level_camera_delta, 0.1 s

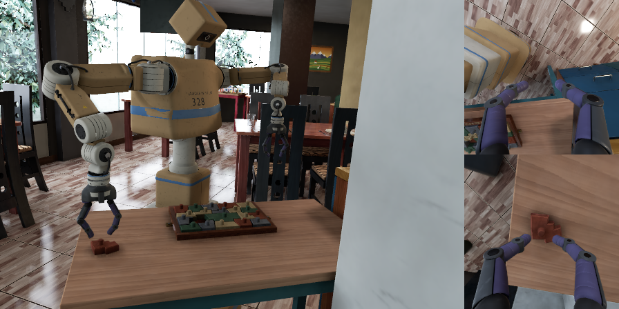R -357 479 958, 0 100 0, 88 0 47, 36, tips 0 -26 146, 0 26 146. L 220 381 1637, 1 100 0, 98 -1 19, 45, tips 0 31 146, 0 -30 146. Base. Camera 1261, 1 23 97, 100 -5 0

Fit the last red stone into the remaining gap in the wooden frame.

R500512501500500500492t500505500i500496500 L500500500500500500501t500500500i500500500 B500500500
